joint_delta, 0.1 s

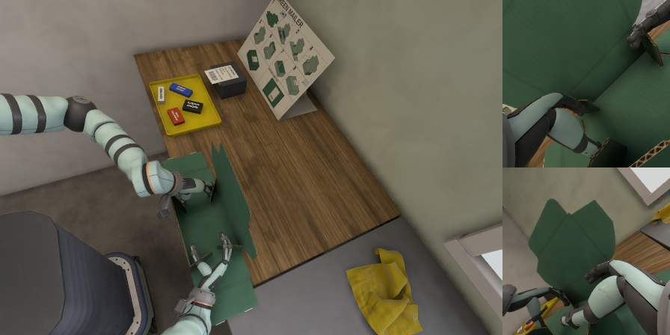R joints 15 11 -6 86 118 -48 7, 508 -76 851, 3 100 0, 99 -3 10, 65, tips 17 1 105, 18 79 106, 6 79 105. L joints 54 33 -57 102 50 -100 102, 523 70 819, 3 0 -100, -100 -3 -3, 67, tips 13 -1 106, 17 -79 106, 4 -82 105. Torso joints 228. Base. Camera 446 -250 1557, 32 42 -85, 90 -41 14

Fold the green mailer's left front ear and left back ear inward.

R501494505487512492491501t495499500i500499499m498500500 L502500499496500508492514t499515495i500486495m500488497 B500500500
